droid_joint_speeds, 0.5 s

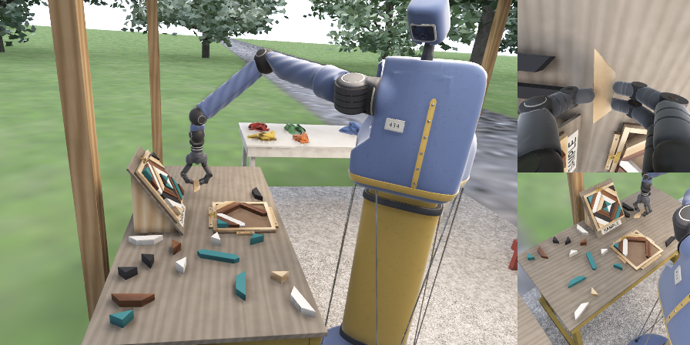R joints 69 119 -113 91 -49 9 -70, 72 -984 912, 0 0 -100, -68 74 0, 25, tips 0 -25 159, 15 23 160, -15 22 160. Torso joints 866. Base. Camera 1479 119 1659, -83 -44 -35, -49 87 6

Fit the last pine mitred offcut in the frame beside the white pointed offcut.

[-0.08, 0.05, 0.07, 0.68, 0.03, -0.42, -0.12, 0.93, 0.000, 0.006, -0.002, 0.000, -0.004, -0.002, 0.000, -0.004, -0.002, 0.001, 0.000, 0.000, 0.000]
